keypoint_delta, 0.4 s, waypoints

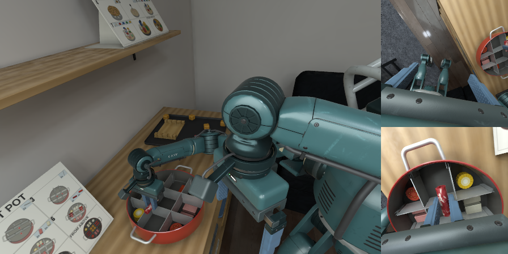R -179 625 504, 1 100 0, -90 1 44, 19. L 68 323 226, 0 100 0, -44 0 90, 110. Base. Camera 725, -3 52 85, 100 6 0

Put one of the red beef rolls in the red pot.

R495500488494500503501500497 L500500500 B500500500
